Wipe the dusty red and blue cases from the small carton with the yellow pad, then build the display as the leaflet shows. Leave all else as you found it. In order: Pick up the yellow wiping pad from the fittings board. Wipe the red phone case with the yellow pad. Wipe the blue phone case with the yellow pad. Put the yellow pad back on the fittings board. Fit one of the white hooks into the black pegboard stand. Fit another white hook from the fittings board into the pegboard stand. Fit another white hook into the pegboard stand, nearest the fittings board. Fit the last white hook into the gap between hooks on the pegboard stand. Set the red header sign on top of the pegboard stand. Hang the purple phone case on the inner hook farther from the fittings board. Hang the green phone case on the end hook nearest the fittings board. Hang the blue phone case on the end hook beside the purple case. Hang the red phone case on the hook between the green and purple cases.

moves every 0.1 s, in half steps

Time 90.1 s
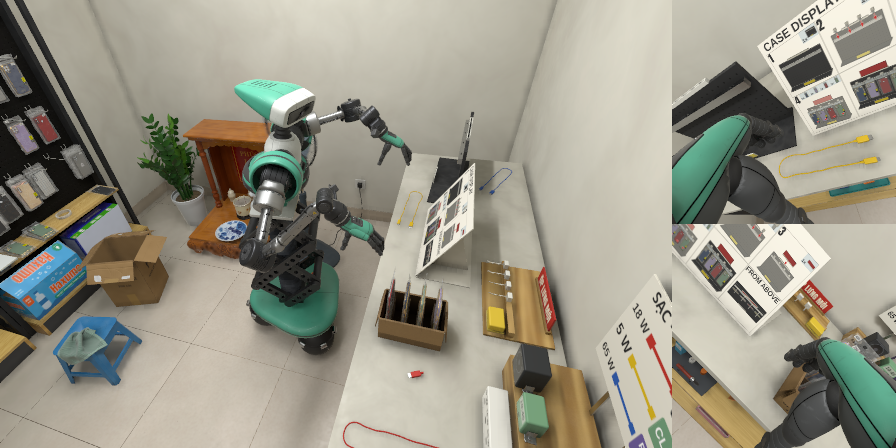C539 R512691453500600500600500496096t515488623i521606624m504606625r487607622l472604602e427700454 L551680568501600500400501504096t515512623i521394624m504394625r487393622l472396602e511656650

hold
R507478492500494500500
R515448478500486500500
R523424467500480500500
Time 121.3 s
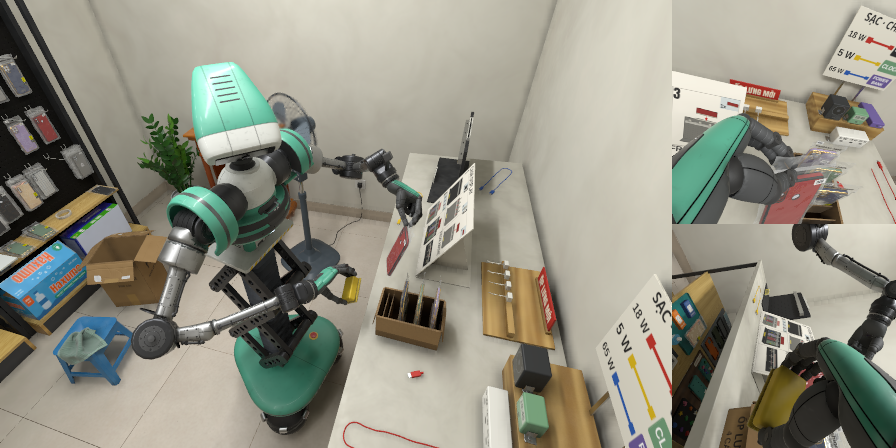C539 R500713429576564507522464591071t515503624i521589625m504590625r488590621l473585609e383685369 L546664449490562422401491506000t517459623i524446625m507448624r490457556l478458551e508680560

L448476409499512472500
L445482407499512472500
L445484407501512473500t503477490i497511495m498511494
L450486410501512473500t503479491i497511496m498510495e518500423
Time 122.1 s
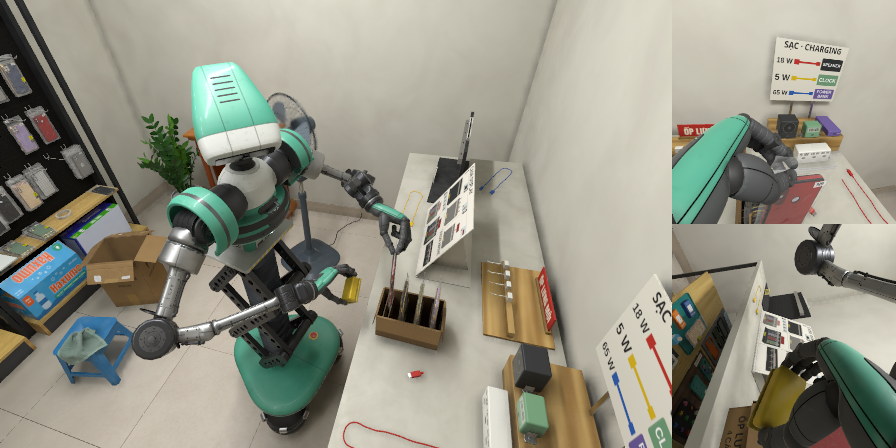C539 R500713429576564507522464591071t515503624i521589625m504590625r488590621l473585609e383685369 L533660418499565424404521519000t516459624i523447625m505448624r490457556l478458551e515682532

Rt499515500m500496499 Lt504472486i497514493m500511494
Lt503479491i498511495m500507496
Li497509496m497511494
hold
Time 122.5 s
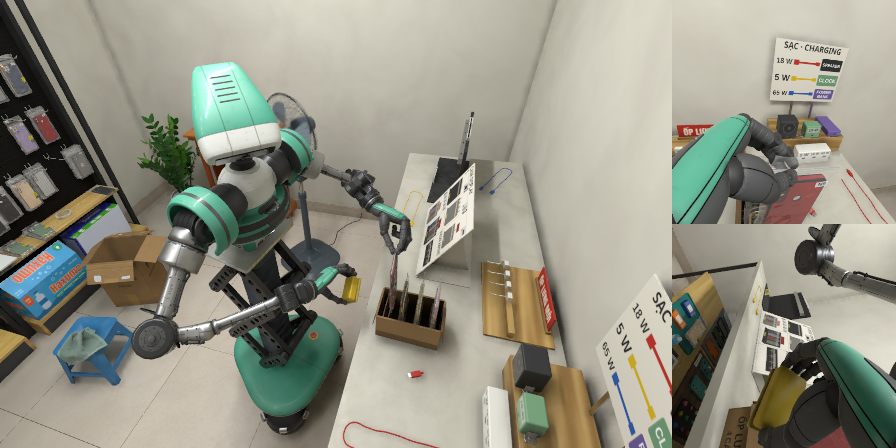C539 R499713429576564507522464591071t515503624i521589625m504590625r488590621l473585609e383685369 L533660418499564424404522520000t517459624i524447625m507448625r490457556l478458551e515682532

L501510503501502498500m498510494
L502528510503508495500m496511494
L502538510503510495500
L501536503502506496500m499509495
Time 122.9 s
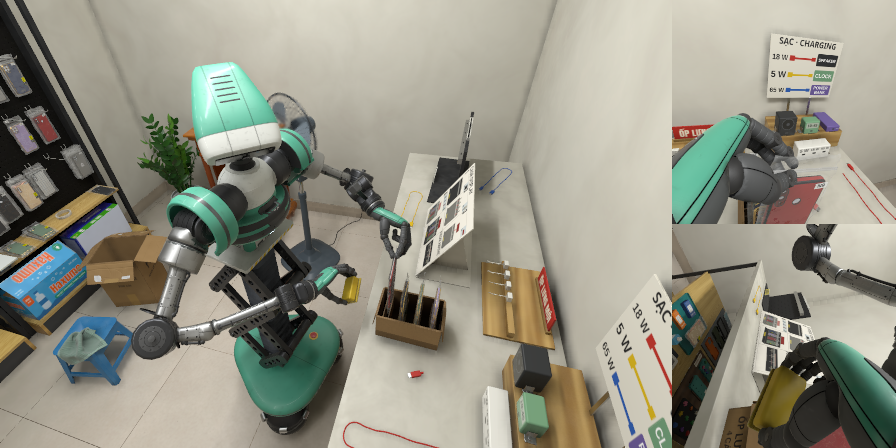C539 R499713429576564507522464591071t515503624i521589625m504590625r488590621l473585609e383685369 L533665419497566425406524524000t516459624i524447625m504448624r490457556l478458551e514684536

L501528498498502499500m501506497
L503522504492500502500
L506516514488500505500m500508496
L507514524486502504500
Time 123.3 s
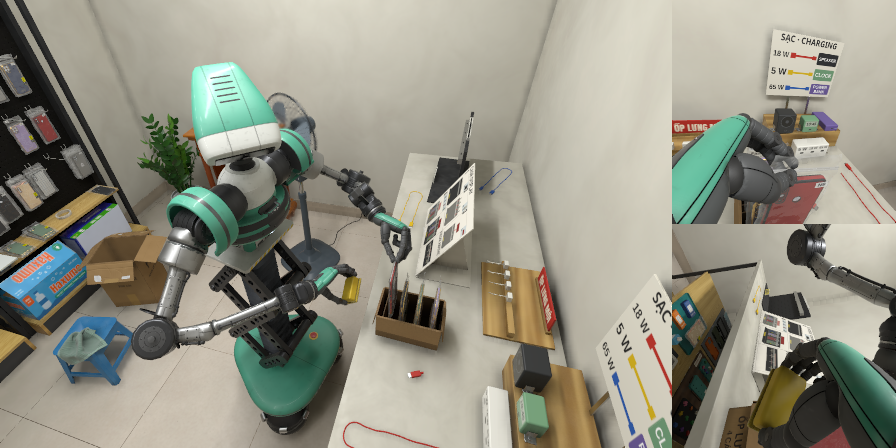C539 R499713429576564507522464591071t515503624i521589625m504590625r488590621l473585609e383685369 L534670420495561421406524524000t516459624i524447625m506448625r490457556l478458551e511687540

L507512526486502504500
L505510521489502503500m499509495
L505506512492500502500
hold
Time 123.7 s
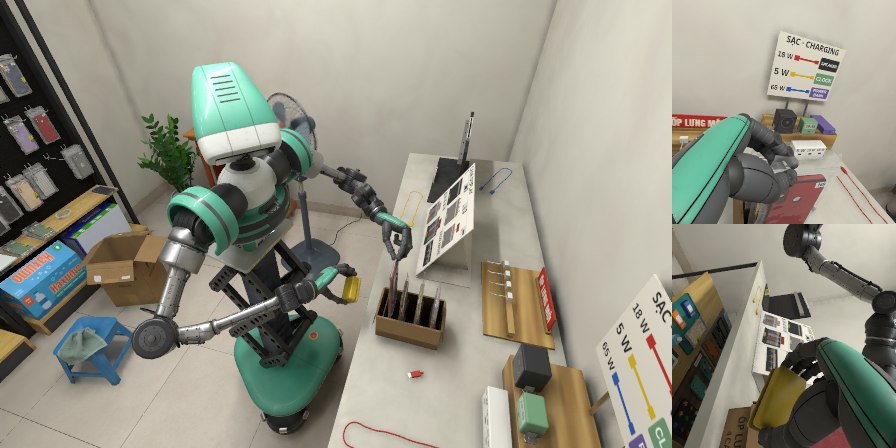C539 R499713429576564507522464591071t515503624i521589625m504590625r488590621l473585609e383685369 L535672424494555417405523523000t516459624i524447625m506448625r490457556l478458551e508689547

L500500500
hold
hold
L497514505501502498500
L494532508500502496500
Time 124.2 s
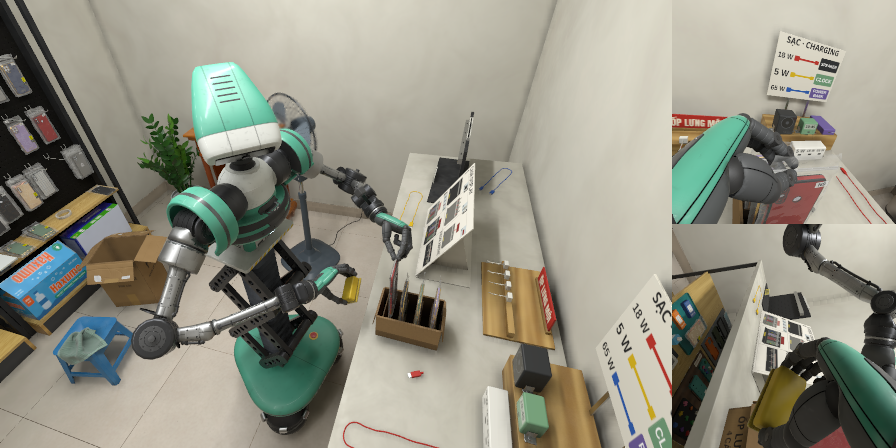C539 R499713429576564507522464591071t515503624i521589625m504590625r488590621l473585609e383685369 L535673424494555417406524523000t516459624i524447625m506448625r490457556l478458551e507689547

L492550507498500495500e478516525
L490562506498500492500
L488566505497500489500t502476489i497512495m499510494
L489564503497500489500t503473486i496513494m499512493
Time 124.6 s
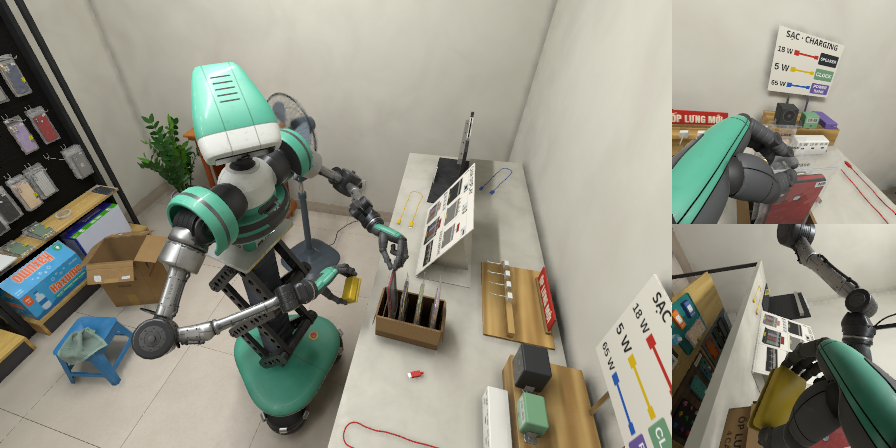C539 R500713429576564507522464591071t515503624i521589625m504590625r488590621l473585609e383685369 L533685425497554416407530523000t516459624i525447625m505447625r490457556l478458551e501694552

L490548502498500492500t504470484i496515493m500513492
L492534502498500495500m501513493
L496518503m504512493
Lt503469484i494513494m504511494
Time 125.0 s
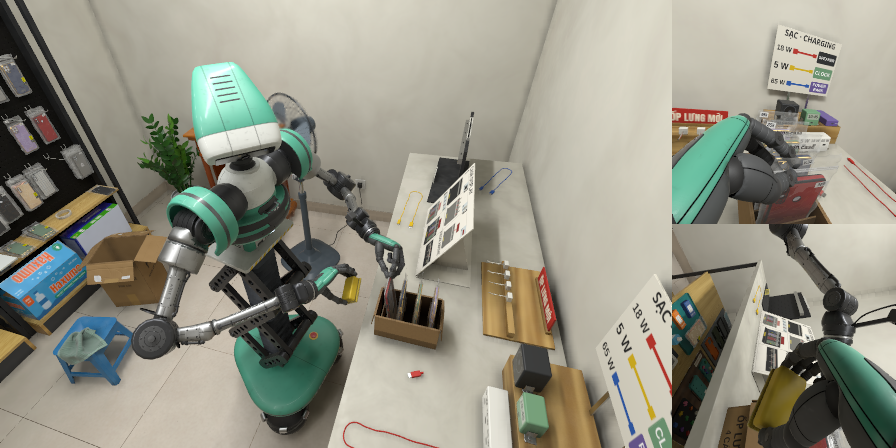C539 R499713429576564507522464591071t515503624i521589625m504590625r488590621l473585609e383685369 L532693426499553415409534523000t517459624i527448625m502447625r490457556l478458551e496698554

Lt501476489i494509496m503509495
Lt500480491m499510495
Lt501485494i498508497m500508496
Lt501495498i500503499m500503499
Lt501500500i501500500m500499500
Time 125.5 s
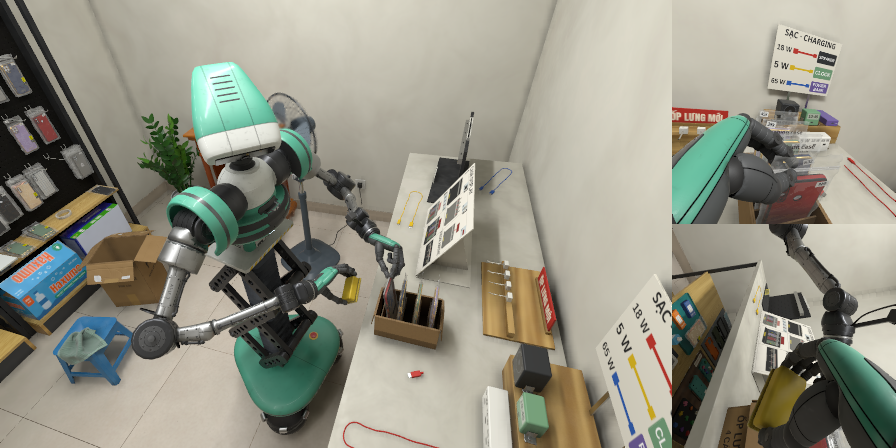C539 R499713429576564507522464591071t515503624i521589625m504590625r488590621l473585609e383685370 L532693426499553415409534523000t516460624i524446625m506447625r490457556l478458551e496698554

Lt500501500i501499500m499498500
Lt500501500i501498500m500498500
Lt500502500i500498500m500498500
Lt500506500i500494500m500494500r500501501l500501501
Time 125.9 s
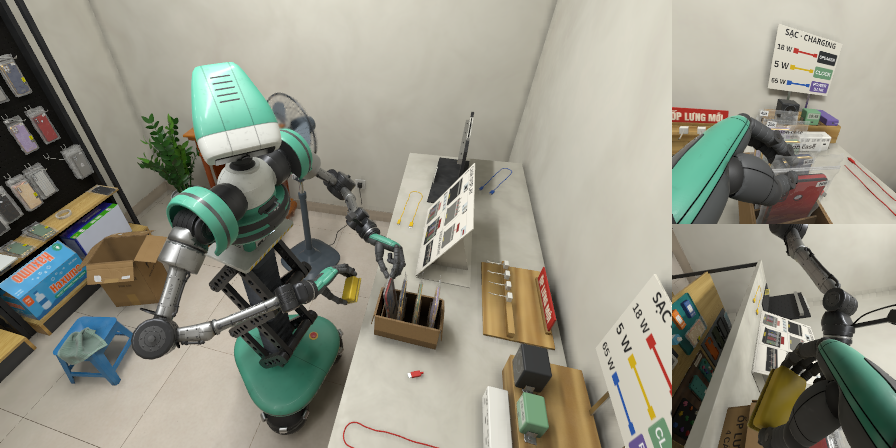C539 R499713429576564507522464591071t515503624i521589625m504590625r488590621l473585609e383685369 L532693426499553415409534522003t517462624i525443625m506444625r490457556l478458551e496698554

Rt501515500 Lt499507500i499494500m500494500r500501502l500500503
Lm500495500r500502506l500501503
Lt499503500i499498500r500501504l501503504
L498494499r500501507l501502505
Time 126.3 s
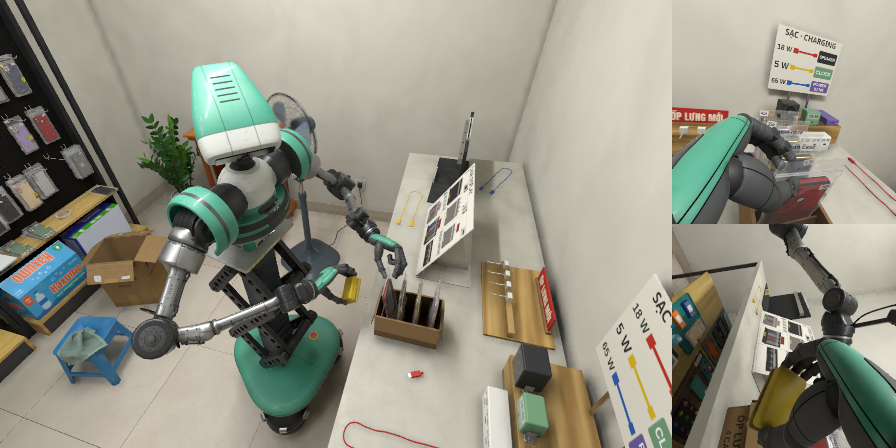C539 R499713429576564507522464591071t516503624i521589625m504590625r488590621l473585609e383685369 L532693426499553415409534522015t516468624i524438625m506438625r490459561l478461555e496698554

L493472501r500501505
L489446503t499504500i500497500m500497500r500501503l500499503e521482500
L494432503501500503500r500500502l500500502e531472496
L505434498502500508500i500497500m500497500r500500501
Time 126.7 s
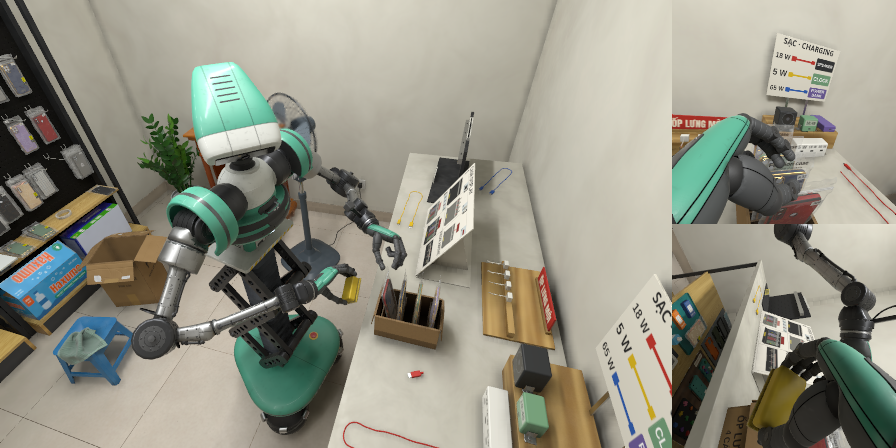C539 R499713429576564507522464591071t516503624i521589625m504590625r488590621l473585609e383685369 L531682426498554416408533522021t515471624i524435625m506435625r490460566l478461560e500695553

L532448490504500518500
L557468483507500529500
L568490479507500533500
L563506479508500532500
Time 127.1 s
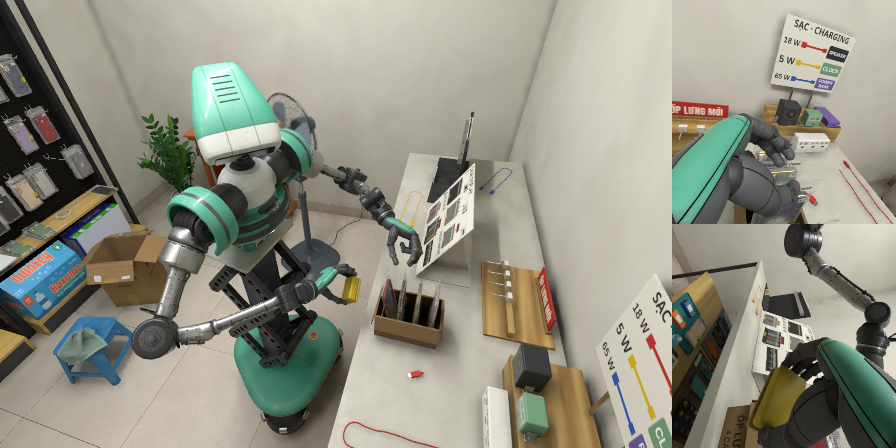C539 R499713429576564507522464591071t516503624i521589625m504590625r488590621l473585609e383685370 L540677423489556418404515524023t515472624i524434625m506434625r490460566l478461560e508688546

L539510487506500519500
Rt499515500
hold
L499498502
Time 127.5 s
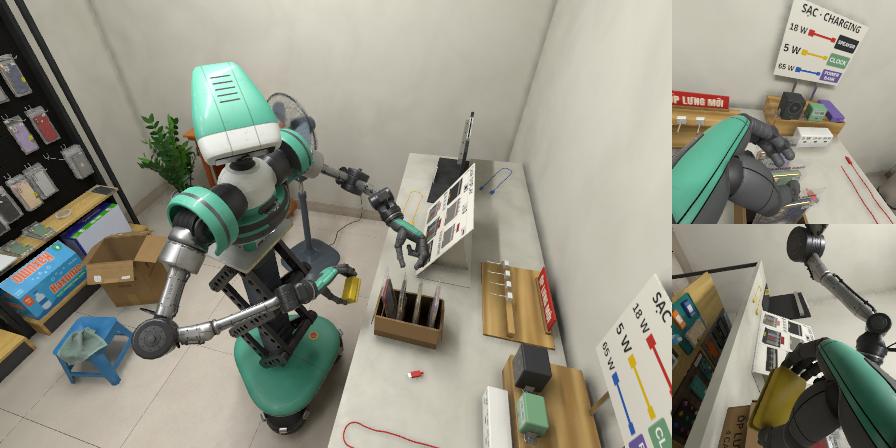C539 R499713429576564507522464591071t515503624i521589625m504590625r488590621l473585609e383685369 L545678421484557419403507524023t515472624i524434625m506434625r490460566l478461560e510687543

L499502502
L497518501499496502500
L494536503
L494544503499496502500e487514511
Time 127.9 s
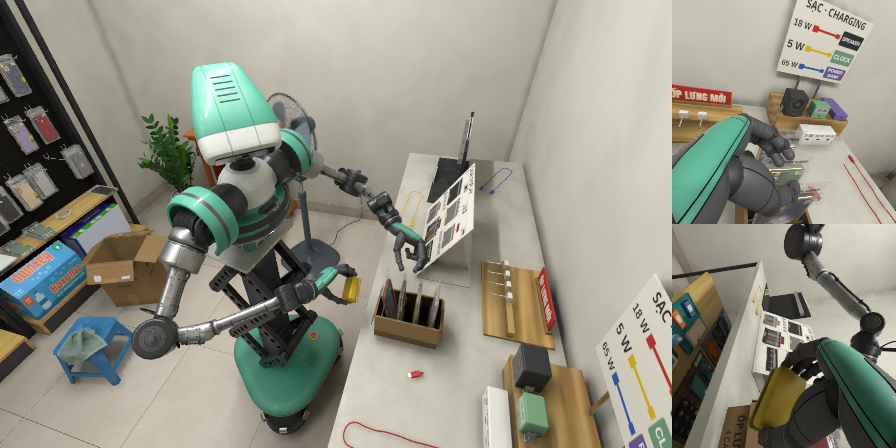C539 R500713429576564507522464591071t515503624i521589625m504590625r488590621l473585609e383685369 L544683422485557419403506522023t515472624i524434625m506434625r490460566l478461560e509689544

L496542503
L497542501500500500500
L500538500
L500526500
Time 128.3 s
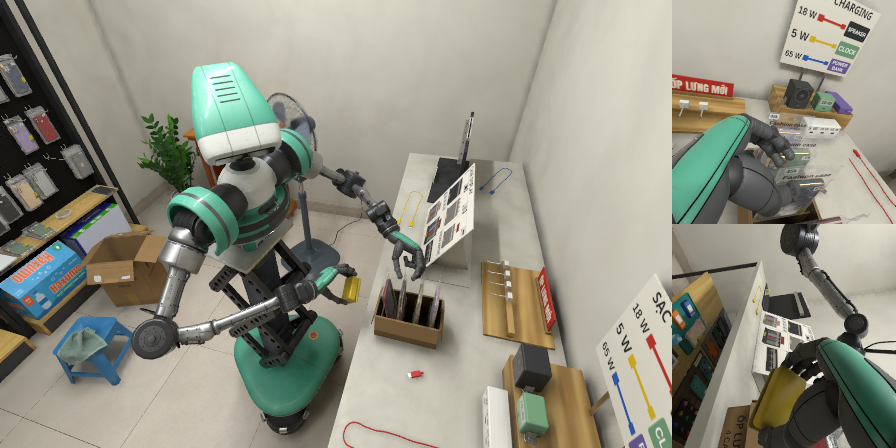C539 R500713429576564507522464591071t515503624i521589625m504590625r488590621l473585609e383685369 L544691422485556419403506522023t515472624i524434625m506434625r490460566l478461560e506691546

hold
hold
Lt500498500i500503500m500502500
Lt500496500i500505500m500504500
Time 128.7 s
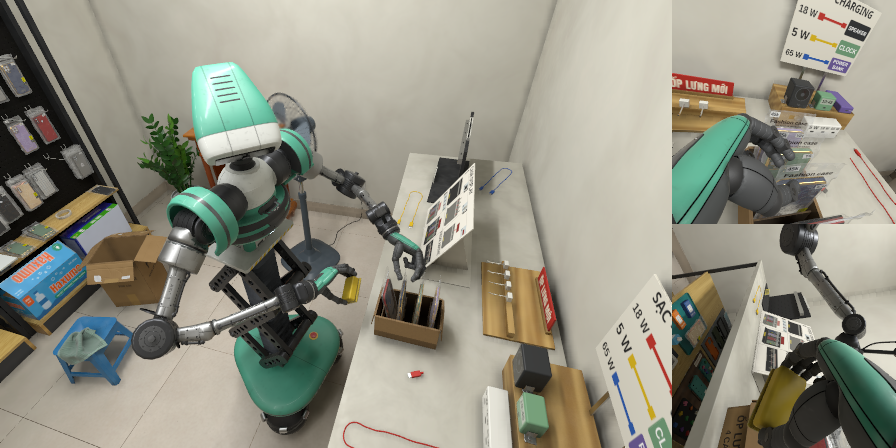C539 R499713429576564507522464591071t515503624i521589625m504590625r488590621l473585609e383685369 L544692422485556419403506522020t515471624i524436625m506435625r490460566l478461560e506692546

Li500505500m500504500
Lt500497500i500505500m500504500
Lt500497500i500505500m500504500
Li500505500m500504500
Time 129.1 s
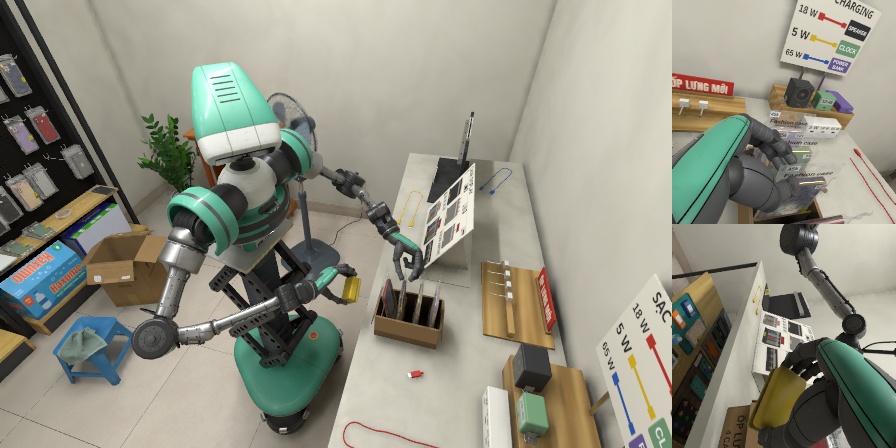C539 R499713429576564507522464591071t515503624i521589625m504590625r488590621l473585609e383685369 L544692422485556419403506522010t515467624i524442626m506441625r490460566l478461560e506692546

Lt500497500i500506500m500504500
Lt500497500i500506500m500504500
Lt500497500i500505499m500505500
Lt500497500m500505500
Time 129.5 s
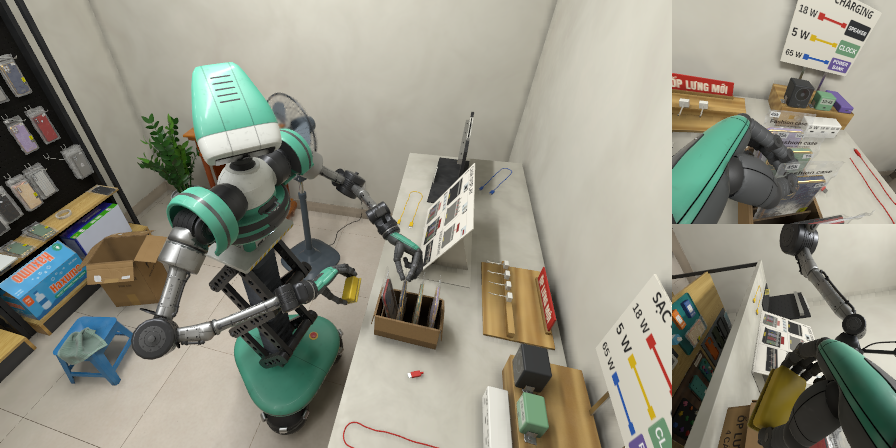C539 R499713429576564507522464591071t515503624i521589625m504590625r488590621l473585609e383685369 L544692422485556419403506522002t515464624i524448626m506445625r490460566l478461560e506692546

Lt500497500m500505500
Lt501494498i499503499m500502498l501500499
Lt502482492i497509496m499507495r500500497l501499498
Lt504471485i495515493m499512491l501500497
Lt504470485i495516493m499514492r500500497l501500497
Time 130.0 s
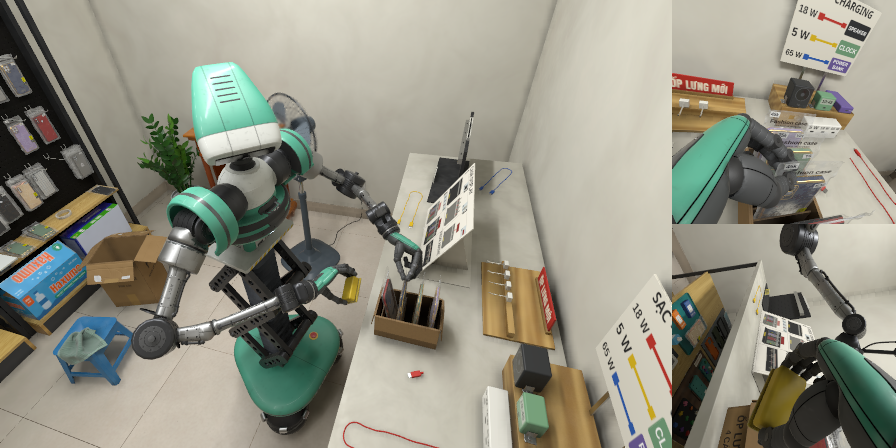C539 R500713429576564507522464591071t515503624i521589625m504590625r488590621l473585609e383685369 L544692422485557419403506522000t515461623i524450625m506448624r490460564l479461558e506692546

Lr500500497
Lr500500497l500500498
Lt505470485r500500497l500500498
Lr500500497l500500498
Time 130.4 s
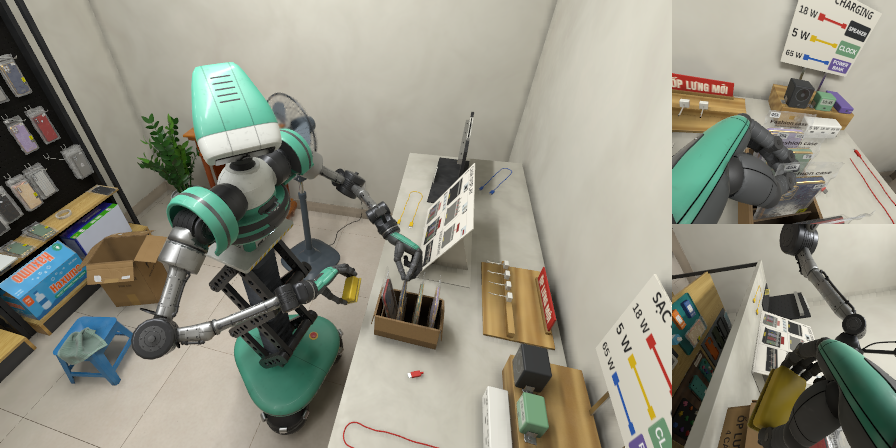C539 R499713429576564507522464591071t515503624i521589625m504590625r488590621l473585609e383685369 L544692422486556419403506521000t514461623i525451625m505448624r490460561l479461555e506692546

L498492499
L500456500i494515492r500499497l500499498
L501412498
L501390498e535458480
